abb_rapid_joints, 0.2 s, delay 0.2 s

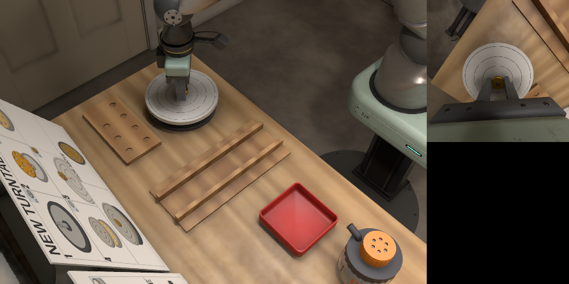R joints 20 31 -18 96 11 55 0, 485 -296 876, 0 0 -100, 67 74 0, 27. Torso joints 420. Base. Camera 895 293 1622, -39 -46 -80, -76 65 0
MoveAbsJ [20.3,30.9,-17.9,96.3,11.0,54.7,-0.2], vmax, fine, tool0;
g_MoveTo 27.0;
Set_torso [419.8];
Set_base [0.0,0.0,0.0];

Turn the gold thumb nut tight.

MoveAbsJ [12.2,33.1,-29.3,95.8,18.8,56.3,45.0], vmax, fine, tool0;
g_MoveTo 0.0;
